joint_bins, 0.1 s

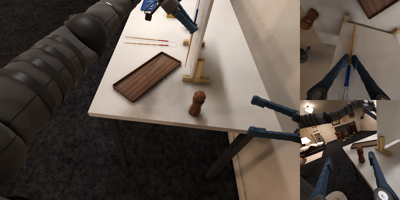R joints 32 48 -38 92 -66 73 -97, 520 -135 167, 5 99 -15, 99 -7 -10, 124. L joints 80 15 -41 29 -124 96 -93, 793 142 246, 25 -67 -69, 93 36 0, 10. Camera 121 40 595, 59 24 -77, 40 -92 1

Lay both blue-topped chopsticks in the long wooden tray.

128 128 128 128 128 128 128 255 128 129 128 129 128 129 128 0
